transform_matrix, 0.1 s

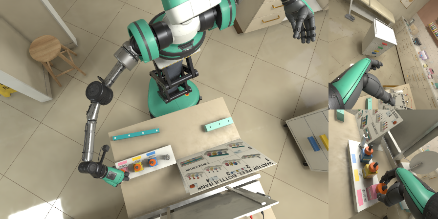R 502 -580 127, 0 0 -100, 80 60 0, 27, tips 15 26 124, 24 67 125, 6 69 125, -10 40 62, -21 40 56. L 385 315 544, 86 -39 -34, -22 -87 44, 96, tips 15 12 123, 21 -106 124, 4 -106 125, -13 -107 122, -28 -104 102. Base. Camera 543 -348 1110, -24 12 -96, 45 89 0
right matrix: -0.601 0.799 0.001 0.502 0.799 0.601 -0.004 -0.580 -0.004 -0.001 -1.000 0.127; gripper: 0.027; thumb: 0.015 0.026 0.124; index: 0.024 0.067 0.125; middle: 0.006 0.069 0.125; ring: -0.010 0.040 0.062; little: -0.021 0.040 0.056
left matrix: 0.466 -0.220 0.857 0.385 0.301 -0.871 -0.387 0.315 0.832 0.438 -0.340 0.544; gripper: 0.096; thumb: 0.015 0.012 0.123; index: 0.021 -0.106 0.124; middle: 0.004 -0.106 0.125; ring: -0.013 -0.107 0.122; little: -0.028 -0.104 0.102
base: 0.000 0.000 0.000

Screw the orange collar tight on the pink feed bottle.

right matrix: -0.250 0.968 0.002 0.501 0.968 0.250 -0.001 -0.579 -0.001 0.001 -1.000 0.125; gripper: 0.013; thumb: 0.018 0.056 0.113; index: 0.022 0.054 0.121; middle: 0.006 0.053 0.119; ring: -0.010 0.040 0.059; little: -0.020 0.040 0.054
left matrix: 0.466 -0.220 0.857 0.384 0.301 -0.872 -0.387 0.315 0.832 0.438 -0.340 0.545
